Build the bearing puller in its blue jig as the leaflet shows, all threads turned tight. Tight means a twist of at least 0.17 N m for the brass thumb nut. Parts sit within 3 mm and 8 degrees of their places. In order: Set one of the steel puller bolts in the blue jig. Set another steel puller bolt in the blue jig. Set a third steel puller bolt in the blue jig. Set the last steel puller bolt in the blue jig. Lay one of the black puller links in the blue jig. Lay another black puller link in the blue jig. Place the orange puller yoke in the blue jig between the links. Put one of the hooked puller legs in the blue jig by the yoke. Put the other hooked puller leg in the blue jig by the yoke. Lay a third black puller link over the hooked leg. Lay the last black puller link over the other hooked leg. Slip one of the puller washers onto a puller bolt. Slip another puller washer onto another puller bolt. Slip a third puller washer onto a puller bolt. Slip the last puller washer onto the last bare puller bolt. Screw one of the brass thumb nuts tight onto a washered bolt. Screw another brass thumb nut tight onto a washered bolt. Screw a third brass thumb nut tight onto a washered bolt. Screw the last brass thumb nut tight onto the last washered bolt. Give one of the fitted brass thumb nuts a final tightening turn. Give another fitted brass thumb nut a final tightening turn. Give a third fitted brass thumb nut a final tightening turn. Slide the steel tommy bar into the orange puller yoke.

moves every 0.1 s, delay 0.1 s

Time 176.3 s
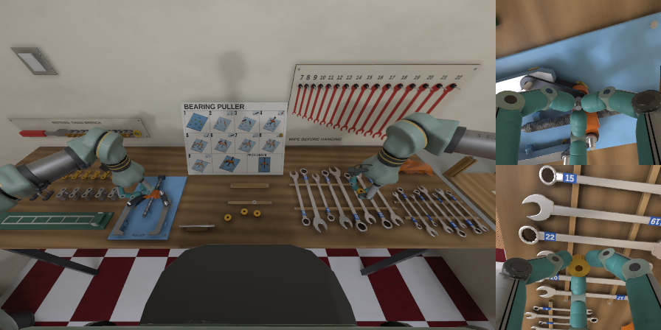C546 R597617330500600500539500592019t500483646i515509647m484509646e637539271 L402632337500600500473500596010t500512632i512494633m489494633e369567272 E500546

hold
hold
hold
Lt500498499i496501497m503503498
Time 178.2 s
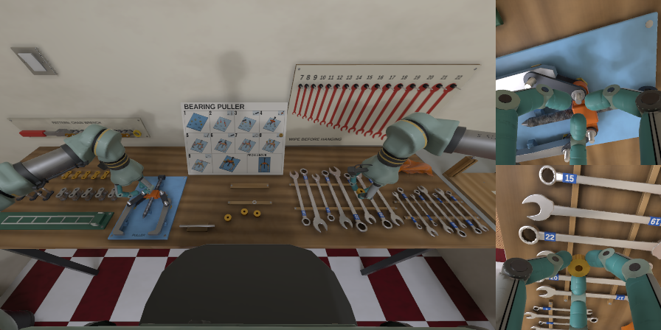C546 R597617330500600500539500592019t500483646i515509647m484509646e637539271 L403628337500600500473499596019t500516633i515492633m484491633e369566272 E500546

L572482494499515500500t500501500
L583493493499517500500
L587498493500518500500
L588500493500519500500
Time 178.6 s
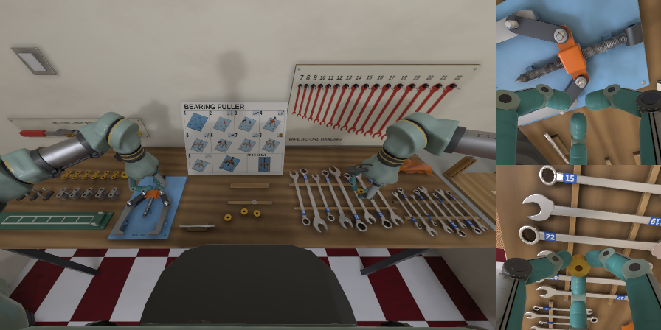C546 R597617330500600500539500592019t500483646i515509647m484509646e637539271 L422621336500600500487500599018t500517633i515492633m485492633e374564282 E500546

L588500493500519500500
L588500493500519500500
L588500493500519500500
L589500493500519499500e572509546
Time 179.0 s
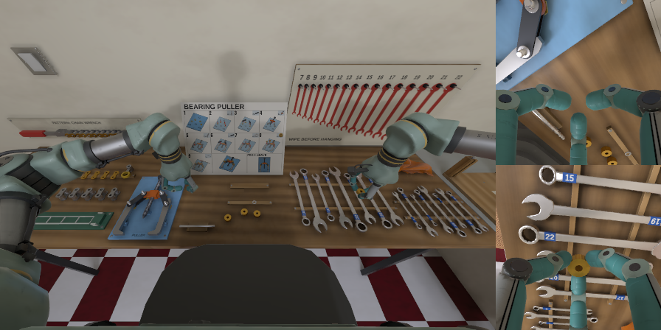C546 R597617330500600500539500592019t500483646i515509647m484509646e637539271 L450620335500600500508500600018t500517633i515492633m485492633e389566297 E500546

L589500493500519499500
Rt499510495i486491492m515493492 L588500493500518499500
Rt499510495 L587501492500518500500
Rt499510495 L585504492500518500500
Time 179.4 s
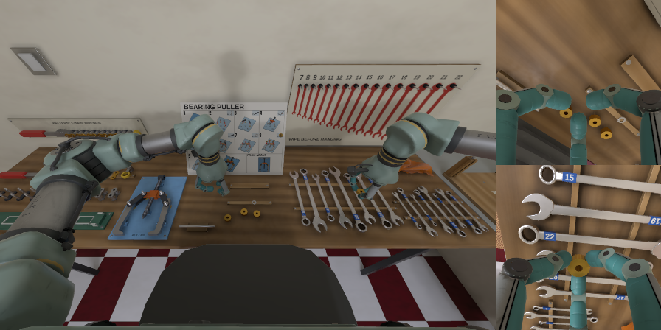C546 R597617330500600500539500592019t500483646i515509647m484509646e637539271 L477621334500600500528500596018t500517633i515492633m485492633e410567311 E500546

Rt499510495 L581509493501517499500
Rt499510495 L561519494501513499500
Rt499510496 L538527496501509499500
L517524497
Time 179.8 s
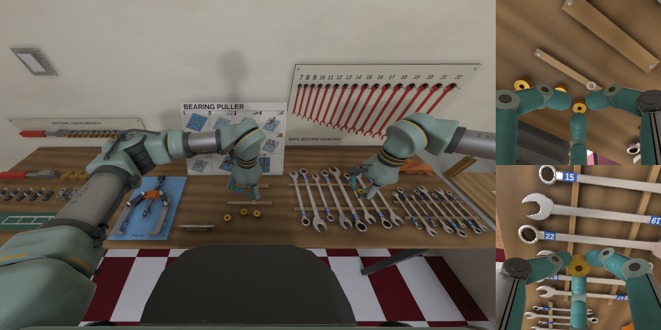C546 R597617330500600500539500592019t500483646i516508647m485510646e636539271 L503623332500600500545500589018t500517633i515492633m485492633e433568318 E500546

hold
L501506498
hold
hold
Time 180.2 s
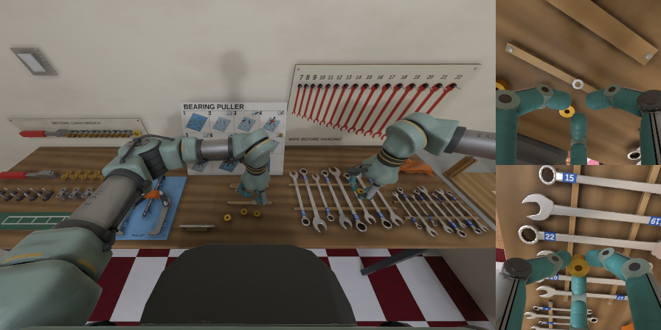C546 R597617330500600500539500592019t500482646i516508646m485510646e636539271 L507629332500600500549500587018t500517633i515492633m485492633e438571318 E500546

Rt499511495i486493493m514492493
hold
hold
L498500498
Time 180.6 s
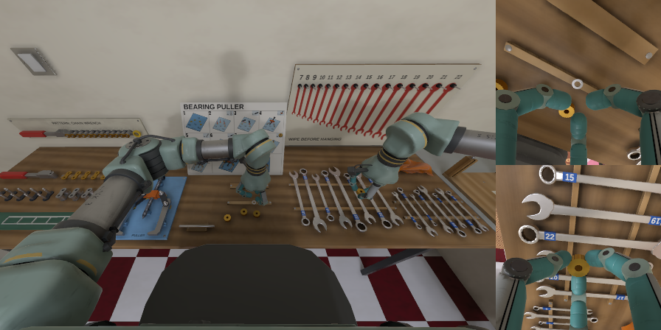C546 R597617330500600500539500592019t500483646i515509647m485509646e636539271 L507629332500600500549500587018t500517633i515492633m485492633e438571318 E500546

L498500498
hold
hold
hold
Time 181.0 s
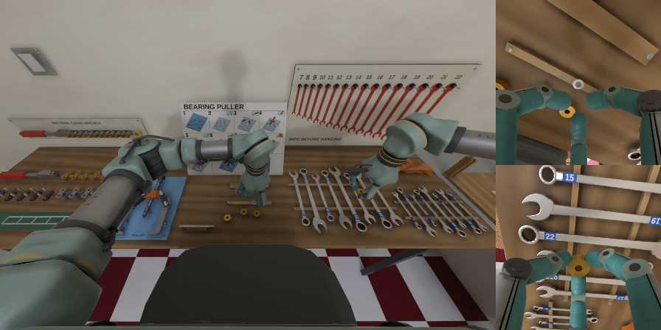C546 R597617330500600500539500592019t500483646i515509647m484509646e636539271 L507629332500600500549500587018t500517633i515492633m485492633e437571318 E500546

L499510499t500502500i502499500m499499500e504512498
L499520499
L499529499
L499530499500500500500
L499524499
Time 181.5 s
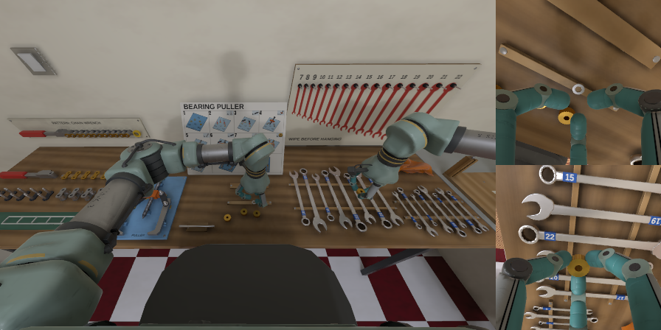C546 R597617330500600500539500592019t500483646i515509647m484509646e636539271 L507633332500600500549500587022t500519633i517491633m484491633e438575317 E500546

L499516499
L499509499
hold
hold
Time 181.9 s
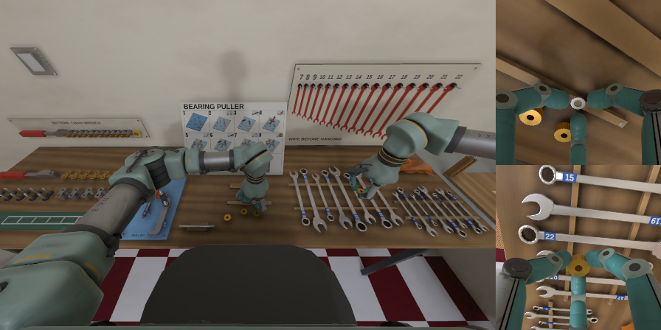C546 R597617330500600500539500592019t500483646i515509647m484509646e636539271 L507640332500600500549500587022t500519633i517491633m484491633e438579316 E500546

hold
Lt500495500i496502500m504502500
Lt500494500m505503500
Li496502500
Lt500496500i496502500m505503499
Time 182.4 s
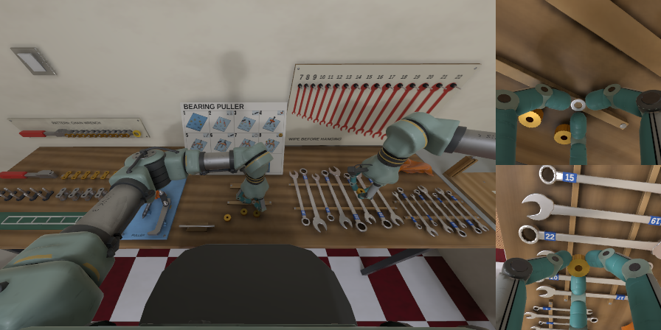C546 R597617330500600500539500592019t500483646i515509647m484509646e636539271 L507640332500600500548500587016t500516633i514492632m486492633e438579316 E500546

Lt500501500i496502500m501500499
hold
Lt500501499i496502500
Li496502500
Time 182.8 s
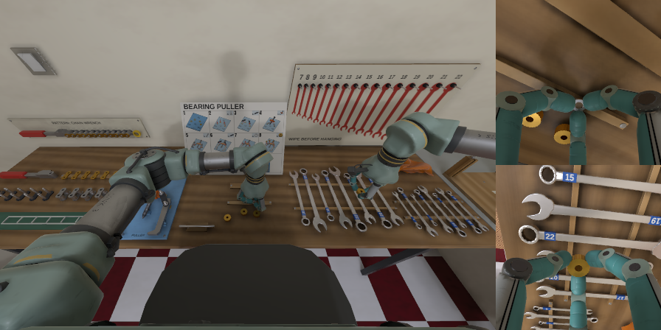C546 R597617330500600500539500592019t500483646i515509647m484509646e636539271 L507640332500600500549500587011t500515633i510494632m488492633e438579316 E500546

Li496502501
Li496502500
Li500501500m501501499
Lt500497499i498501498m504503498
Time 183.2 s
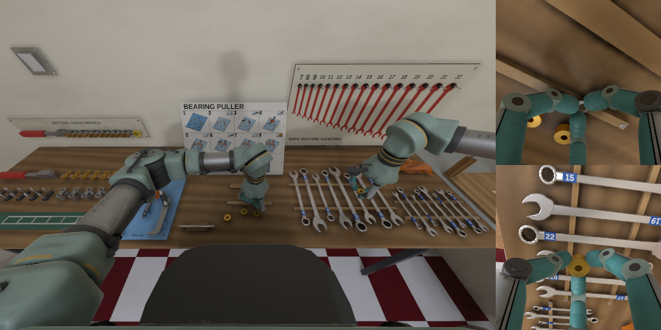C546 R597617330500600500539500592019t500483646i515509647m484509646e636539271 L507640332500600500548500587009t500515632i506496633m487492633e438579316 E500546

Lt500496498i497502497m505504497
L499499498
L499497498
L499495499
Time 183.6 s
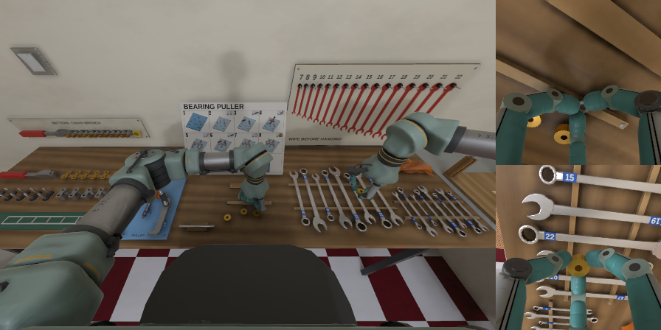C546 R597617330500600500539500592019t500483646i515509647m484509646e636539271 L507640332500600500549500587008t500515633i506496632m488492633e438579316 E500546

L499492499t500497498i498501498m503503497
L499487498m503503498
L499480498
L494468496m502503498
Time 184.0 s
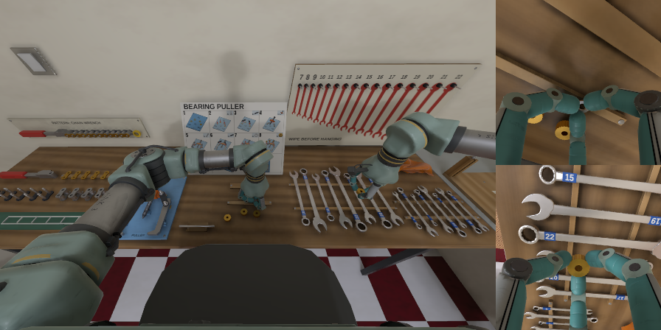C546 R597617330500600500539500592019t500483646i515509647m484509646e636539271 L507638332500600500548500587008t500515633i507496632m488492633e438577316 E500546

L489458494
L484456491
L483462491500501500500
L487475492
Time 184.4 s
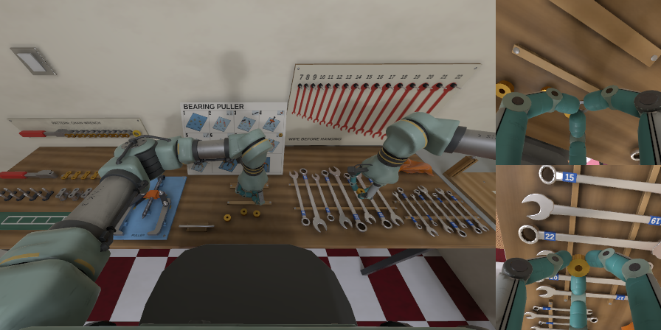C546 R597617330500600500539500592019t500483646i515509647m484509646e636539271 L505627331500600500549500587009t500515633i507496632m488492633e435570318 E500546

hold
hold
hold
hold
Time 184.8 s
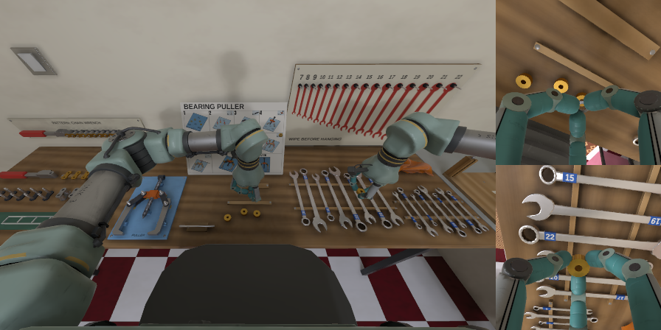C546 R597617330500600500539500592019t500483646i515509647m484509646e637539271 L502620330500600500549500587009t500515633i507496632m488492633e432566318 E500546

hold
B500505500
B500514500
B500524500
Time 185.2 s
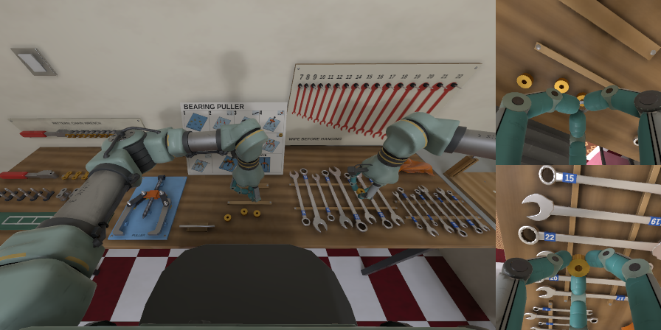C546 R596617330500600500539500592019t500483646i515509647m484509646e636539271 L501620329500600500549500587009t500515633i507496632m488492633e431566318 E500546

B500534501
Rt499511495i487491493m514493493 B500544501
B500552501
B500558501
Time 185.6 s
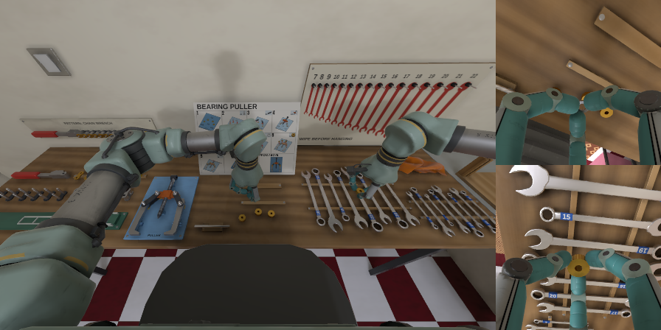C546 R596617330500600500539500592019t500483646i515509647m484509646e638539271 L501620329500600500549500587009t500515633i507496632m488492633e433566318 E500546

B500563501
B500568501
B500570501
B500571502
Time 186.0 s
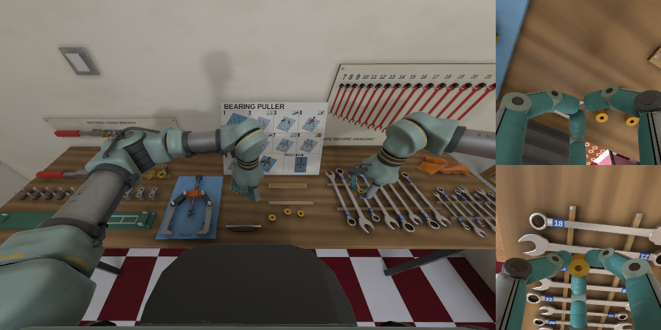C546 R596617330500600500539500592019t500483646i515508647m484510646e639539271 L501620329500600500549500587009t500515633i507496632m488492633e435566318 E500546

Li498500499m502503499 B500571502
B500569501
B500565501
B500560501
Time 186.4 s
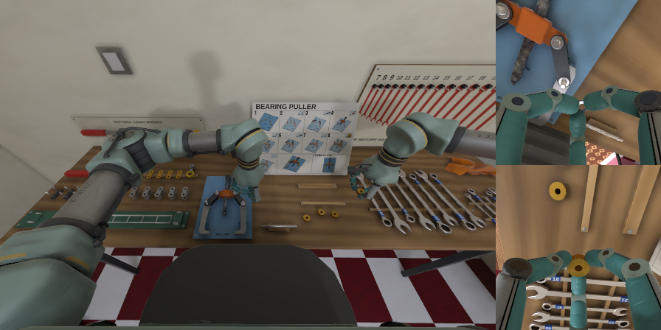C546 R597616330500600500539500592019t500483646i515508647m484510646e641539271 L502620329500600500549500587009t500515633i507496632m488492633e436566318 E500546

B499554501
B500547501
Li498501499m503503498 B500538501
B500528500
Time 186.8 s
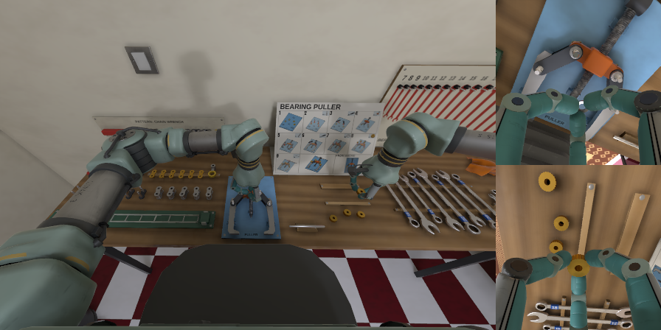C546 R597616330500600500539500592019t500483646i515508647m484510646e640539271 L502620330500600500549500587009t500515633i506496632m488492633e435566318 E500546

Lt500496497 B500518500
B500508500
Lm503503497
Li498502498
